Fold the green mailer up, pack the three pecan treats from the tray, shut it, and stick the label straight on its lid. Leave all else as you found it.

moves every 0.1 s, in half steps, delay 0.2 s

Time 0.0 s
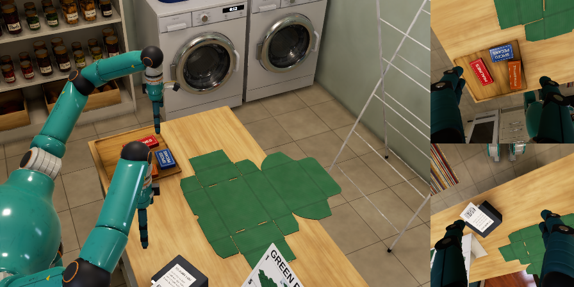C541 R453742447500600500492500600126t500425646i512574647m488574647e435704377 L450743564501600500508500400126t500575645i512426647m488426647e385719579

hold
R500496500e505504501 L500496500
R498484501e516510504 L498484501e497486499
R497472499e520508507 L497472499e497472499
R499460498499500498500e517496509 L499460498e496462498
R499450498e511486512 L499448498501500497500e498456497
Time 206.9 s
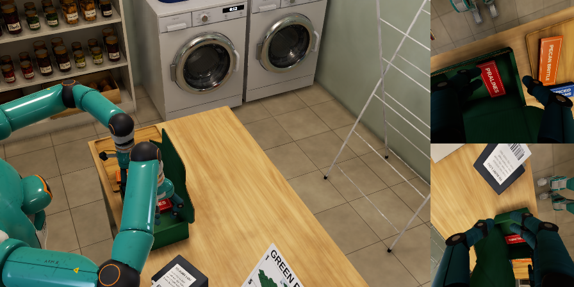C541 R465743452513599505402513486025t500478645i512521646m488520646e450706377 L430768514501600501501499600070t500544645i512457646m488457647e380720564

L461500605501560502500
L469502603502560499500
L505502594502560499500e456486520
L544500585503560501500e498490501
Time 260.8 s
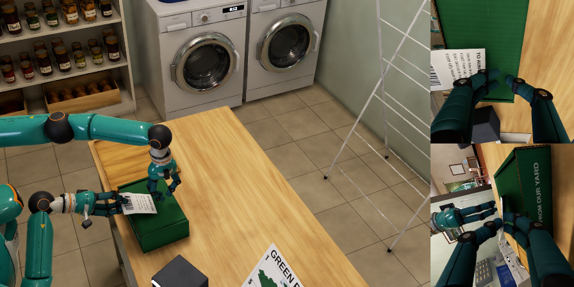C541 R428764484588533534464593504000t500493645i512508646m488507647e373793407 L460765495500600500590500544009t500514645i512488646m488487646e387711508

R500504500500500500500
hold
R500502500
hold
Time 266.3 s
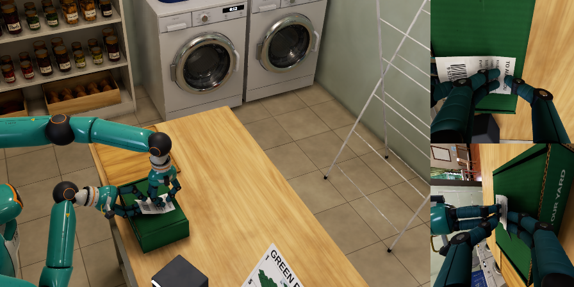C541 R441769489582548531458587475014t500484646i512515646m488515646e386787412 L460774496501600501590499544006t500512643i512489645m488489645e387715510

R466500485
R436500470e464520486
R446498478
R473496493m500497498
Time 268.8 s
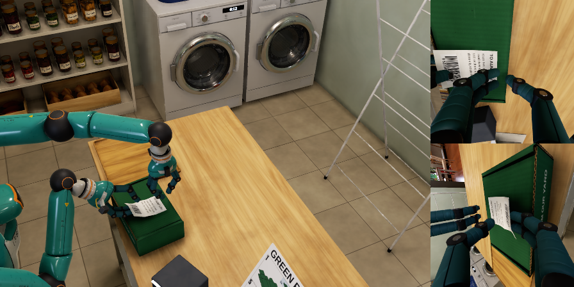C541 R435768486569568524439573468027t500478646i512521646m488523646e385784421 L461765497500600500587500549009t500514645i512488646m488487646e387710509

R513500506491504524500t500497500i500503500m500505500e477474557
R506504503495502515500m500503500e471486542
R501504502m500501500
Rm500499500
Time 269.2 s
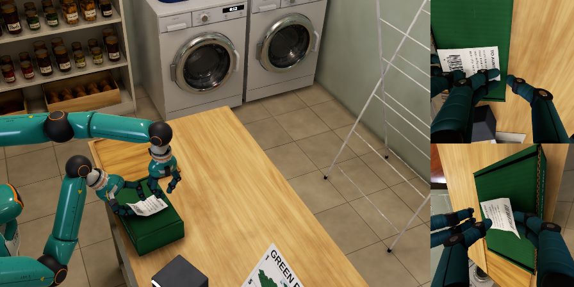C541 R438768488556581517427558464037t500474646i512525647m488530646e385777431 L461765497500600500588500548010t500514645i512488646m488487646e387710508

R502500499500500500500m500498500
Rm500497500
R500502500m500497500
Rm500497501
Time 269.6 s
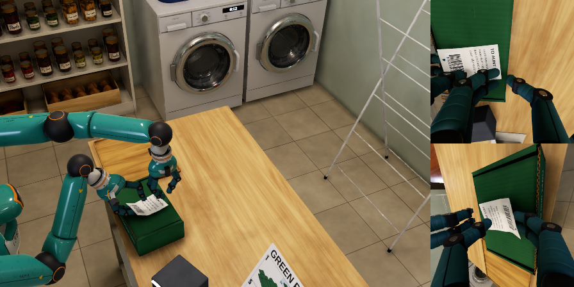C541 R438768488555582517426557464037t500473646i512526647m488529646e383777433 L461765497500600500587500548010t500514645i512488646m488487646e387710508

hold
Rm500498500
hold
hold
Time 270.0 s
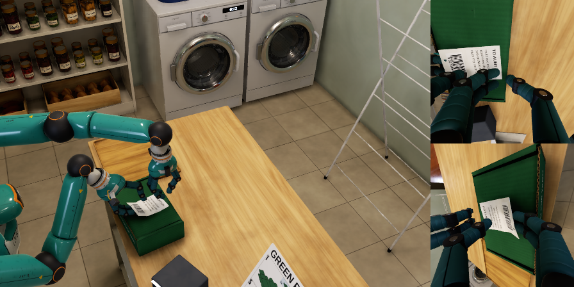C541 R438769488555582517426557464036t500473646i512526647m488526647e383777433 L461765497500600500587500548010t500514645i512488646m488487646e387710508

hold
R499502498500506500500t500503500i500497500m500499500 L489508509t500497500i500503500m500502500
R497504499500510500500t500506498i500496499m500495499 L479512516t500495500i500504500m500504500
R498506501500512500500t500517494i500488496m500487496 L479514516i500504500
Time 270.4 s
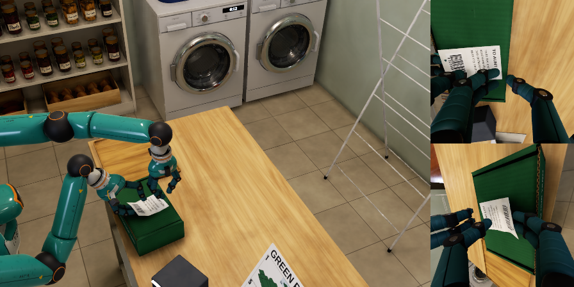C541 R438769487555582517426557464035t500473646i512526647m488526647e383777433 L460765497500600500588500548009t500514645i512488646m488487646e387710508

R498504501500510500500t500519492i500486495m500484495e487498510 L484514509t500495500i500504500m500504500
R499504498500510500500t500522489i500482493m500482493 L490510503t500495500i500504500m500504500
R499504498500510500500t500518491i500485494m500485494 Li500504500m500504500
Rt500510496i500490497m500489496 Lt500499500i500501500m500499500
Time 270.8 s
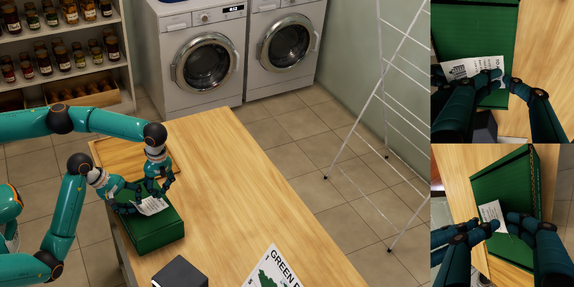C541 R437769487557582512424557470005t500491639i512513643m488512643e381776434 L456768500500600500588500548000t500508645i512492646m488491646e384712519

Rt500506500i500496501m500491499 Lt500492496i500507497m500506497
Rt500500503i500499502m500496501 Lt500481489i500515492m500515493
Rt500495504i500502503m500501502 Lt500471480i500523486m500523487
Rt500491504i500506502m500505502 Lt500478485i500518490m500518491
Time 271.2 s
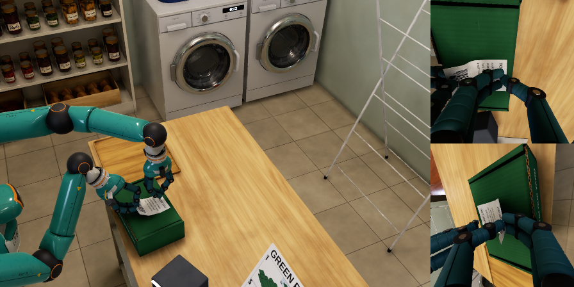C541 R438770487557582510423557473000t500496639i512507642m488509643e381776435 L456769500500600500587500548000t500504644i512496646m488495645e384712520

Rt500491504i500506502m500506502 Lt500486491i500512494m500511494
Rt500490503i500509502m500508502 L500498500t500493496i500506497m500506497
R497500499t500493502i500508502 Lt500499499i500501500m500501500
Ri500507502 Lt500505502i500497502m500496502
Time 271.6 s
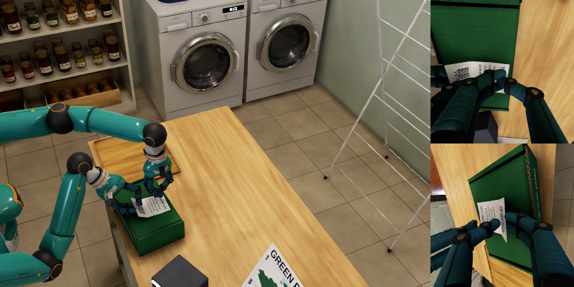C541 R437770487557582510423557473009t500487644i512513645m488513645e381776435 L456769500500600500588500548000t500500642i512498644m488498644e384712520

Ri500505502 L500500500t500504501
hold
Li500498500
Ri500499500
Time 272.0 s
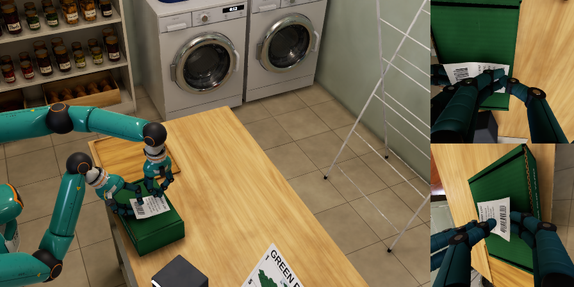C541 R437770487557582510423557473021t500481645i512521648m488517646e380776435 L456768500500600500587500548000t500503643i512496646m488495646e384712520

hold
R500500500500498500500i500498499 L499502498
R501500502500494500500 L495506499
R502502499500494500500i500498499 L493512500500498500500m500501500
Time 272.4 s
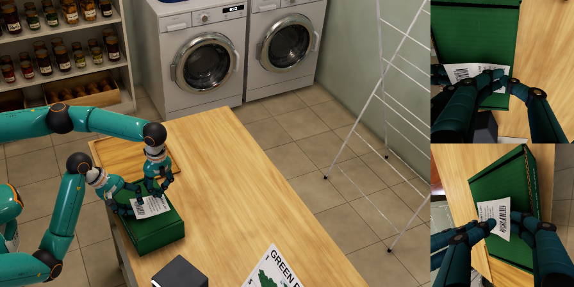C541 R437770487557582510423557473021t500481645i512521648m488518646e380776435 L456768500500600500587500548000t500504643i512495646m488494646e384712520

R502500499 L493518500
L496522500i500501500
R500500500i500499500 L498522501
L500520500
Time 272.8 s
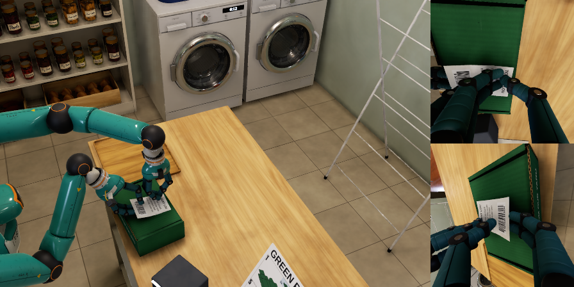C541 R437770487557582512424557471020t500481645i512519647m488518646e381777434 L455771499500600500587500549000t500504643i512494646m488494646e384713522

Ri500499500 L500516500
L500516500t500499500
L500518500
Re494500506 Lt500495498i500503499m500503499
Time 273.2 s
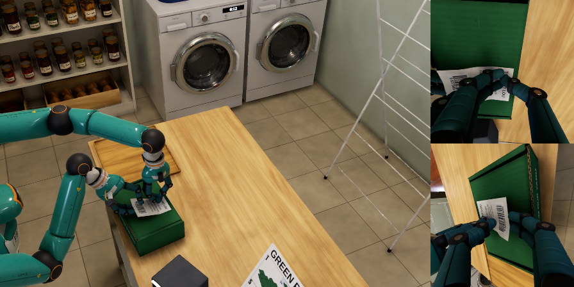C541 R437770487557581512424558471019t500481645i512517647m488518646e381777434 L455774499500600500587500549000t500505644i512495646m488495646e384715522

R500502500499500503500 L501518502t500483491i500513494m500513494
R500500500 L501518502t500473482i500522488m500521488
Ri500501500 Lt500472481i500523487m500523487
Ri500502500 Lt500475482
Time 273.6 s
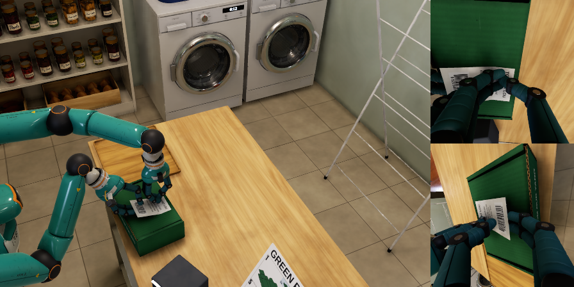C541 R437770487556582512423557470019t500481645i512517647m488518646e380777435 L454774499500600500587500549000t500501642i512497644m488497644e383715522

Lt500478484m500519489
Li500518490
hold
hold
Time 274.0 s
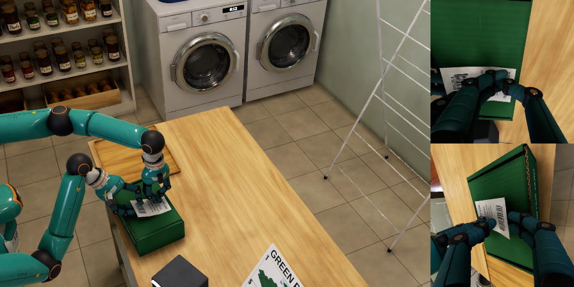C541 R437770487556582512423556471019t500481645i512518647m488518646e380777435 L454775499500600500587500549000t500496640i512501642m488501642e384716522

hold
Lt500483488i500514493m500514493
Lt500489492i500510496m500509496
Lt500494496i500505499m500504499
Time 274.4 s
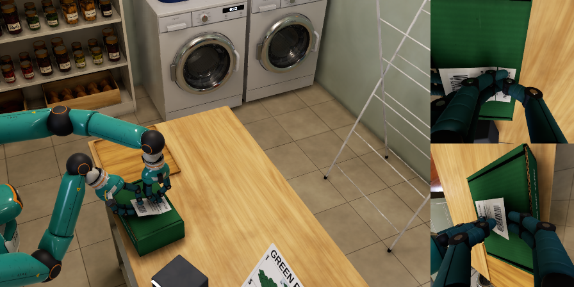C541 R437770487556582512423557471020t500481645i512518647m488518646e380777435 L455775499500600500587500549000t500496640i512501642m488501642e384716522

Lt500500499i500500501m500500501
Lt500505502i500495503m500495503
Lt500507502i500494503m500493503
Li500493503m500493503
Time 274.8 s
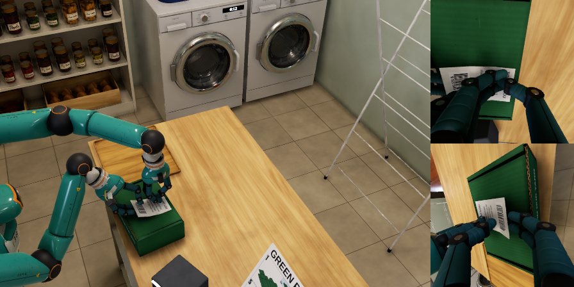C541 R437770487556582512423557471020t500481645i512518647m488518646e380777435 L455775499500600500587500549000t500499641i512501643m488500643e384716522

Lt500506502
Li500493504m500493504
Lt500507502m500492504
Li500492504
hold
Lt500507503m500491504
Li500491504
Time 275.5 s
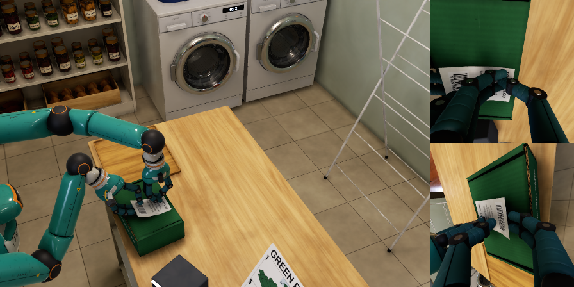C541 R437770487556582512423557471020t500481645i512518647m488518646e380777435 L455775499500600500587500549000t500501640i512500643m488500643e384716522

Lm500490504
Lt500508502
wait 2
Lt500516505i500489506m500489506
Lt500514505i500490506m500490506
Lt500514504
Lt500508502i500492504m500493504
Li500493503m500494503
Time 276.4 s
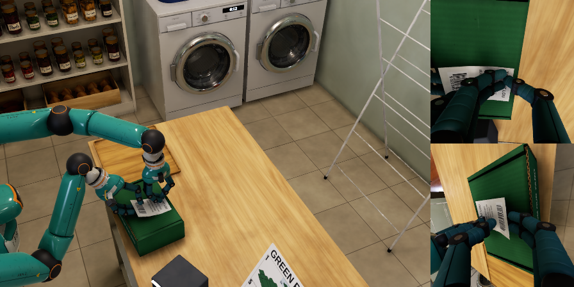C541 R437770487556582512423557471020t500481645i512518647m488518646e380776435 L455774499501600500587499549000t500512642i512499644m488498644e384715522

R500500500500500496500 Lt500505502i500494503m500495503
R497500499502498492500e503510485 Lt500504501i500497502m500497502
R496500498503498494500 Lt500491496i500507497m500507497
R498500497501500497500e510506485 Lt500479488i500516490m500516490
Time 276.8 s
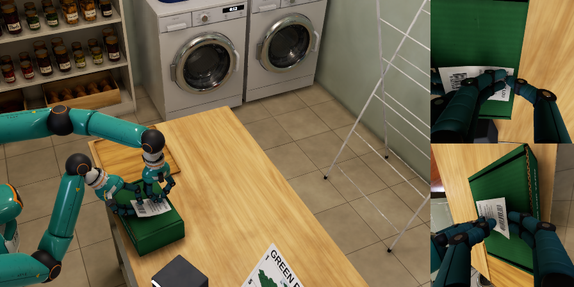C541 R437770487558581512424558471020t500481645i512518647m488518646e380777435 L455774499501600500587499549000t500515642i512499644m488499644e384715522

R497500499501500497500e510504490 Lt500475485i500519488m500519488
R497500499501500497500 Lt500480489m500515491
R497502499501500497500 Li500514492
R497502499 Li500514492m500514492
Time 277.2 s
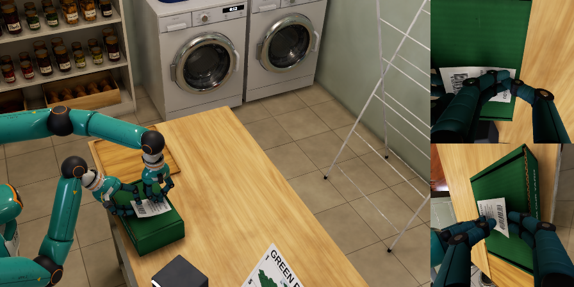C541 R436769486560579514426561471020t500481645i512518647m488518646e381779432 L455775499500600500587500549000t500507638i512504641m488504641e384716522

R496502498 Li500515492m500515492
R498502497499500498500 Lt500482490i500516491m500516491
R499502498501500497500
R497502499 Lt500484491i500514492m500514492
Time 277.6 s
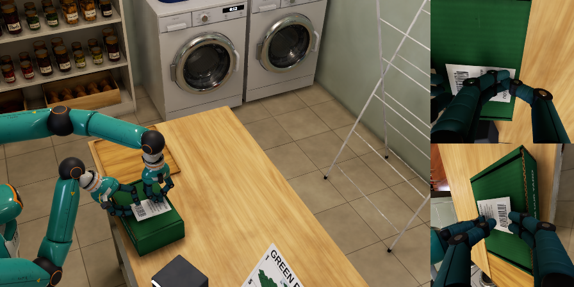C541 R435769486561578514427562471020t500481645i512518647m488518646e381779431 L455775499500600500587500549000t500506639i512504641m488504641e384716522

Lt500489494i500510495m500510495
R497502499499500498500 Lt500494497i500506498m500506498
R497502499501500497500 Lt500500499i500501500m500501500
Lt500499500
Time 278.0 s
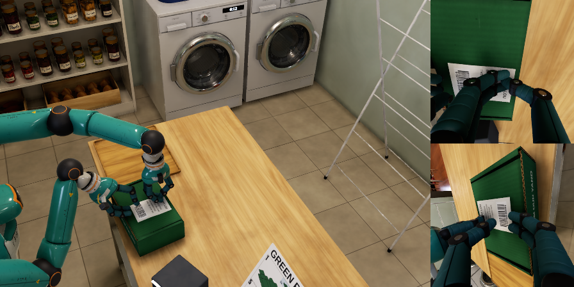C541 R434769485563577514428564471020t500481645i512518647m488518646e380780430 L455775499500600500587500549000t500507640i512504642m488504642e384716522

R499502498 Lt500486493i500510494m500511494
R497500499499500498500 Lt500479488i500516490m500516490
R497500499501500497500
R499502498 Lt500481488m500516490
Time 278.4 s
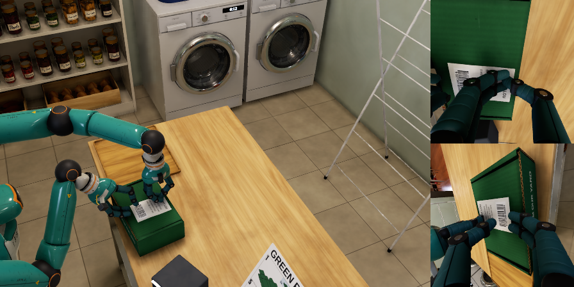C541 R433769485563576515429565472020t500481645i512518647m488518646e380781429 L455775499500600500587500549000t500507640i512504642m488504642e384716522

R499502498 Lt500481489i500516491
R497500499501498497500
hold
R499502498499500498500 Li500516490m500516490
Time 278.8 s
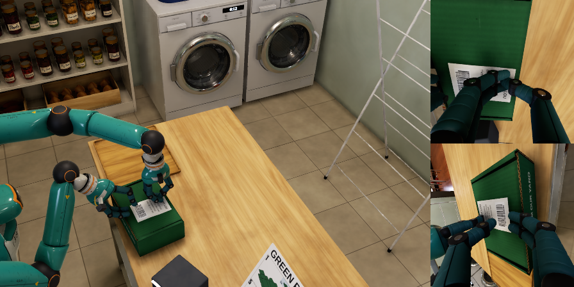C541 R433769485564575515430566472020t500481645i512518647m488518646e379781429 L455775499500600500587500549000t500505639i512505642m488504642e384716522

R499502498
R497502499501500497500
hold
hold
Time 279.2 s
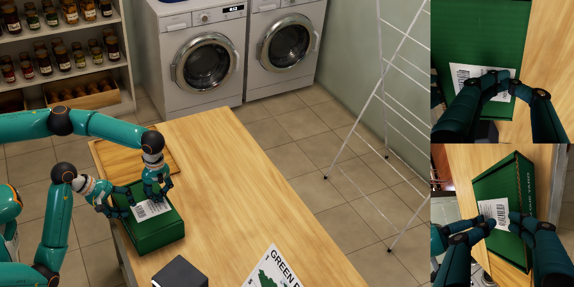C541 R432769484566574515431567472020t500481645i512518647m488518646e379782428 L455775499500600500587500549000t500505640i512505642m488505642e384716522

hold
hold
hold
R505502501
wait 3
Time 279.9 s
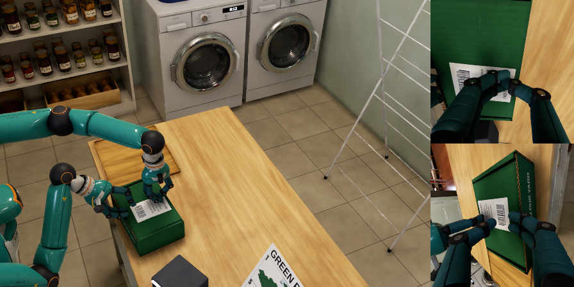C541 R432769484566573516432568472020t500481645i512518647m488518646e379783427 L455775499500600500587500549000t500505640i512505642m488505642e384716522

R505498488502502496500 L502502503
R507494473505504488500 L502494503
R513490458507506480500 L501482502t500481488
R516488447509508476500 L500470500i500516490m500516490
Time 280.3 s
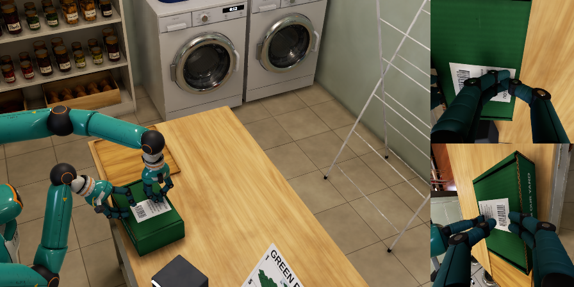C541 R432769483567572516432569473020t500481645i512518647m488518646e379783426 L455775499500600500587500549000t500505640i512505642m488504642e384716522

R516488440512508472500 L500468500t500488494i500508495m500508495
R518490439512508472500e490528430 L500472500500498500500t500500501i500494501m500494501e499478498
R519490441510510473500e488526431 L496484498500484500500t500517505i500475504m500475504
R518488443510510473500e491520432 L494494494500466500500t500522505m500478503
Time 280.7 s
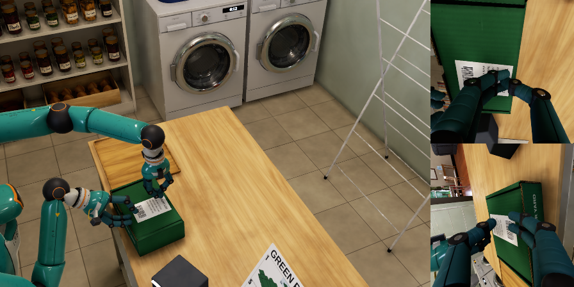C541 R436766472579558517444581482020t500481645i512518647m488518646e379789414 L455769499500600500587500549000t500505640i512504642m488504642e384713522

R514492453509508479500 L491502489499444503500i500477503m500477503
R509494467507504484500 L492500486499426503500
R504498484502502492500 L491500484498420501500
L489498485500420500500t500501500
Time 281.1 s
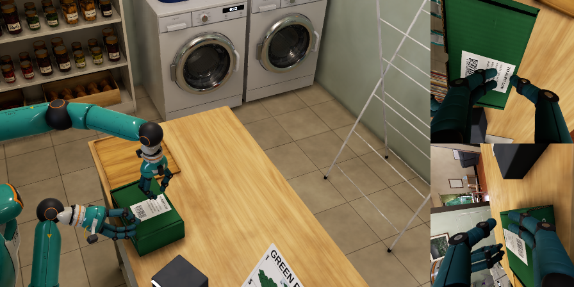C541 R440763460590541515459591492020t500481645i512518647m488518646e377793400 L454767498500600500572500569026t500524645i512481646m488481646e383711523

L488498486500420500500e496494509
L489500485498418501500e498494508
L491500484498418501500e500496507
L489500485499422503500
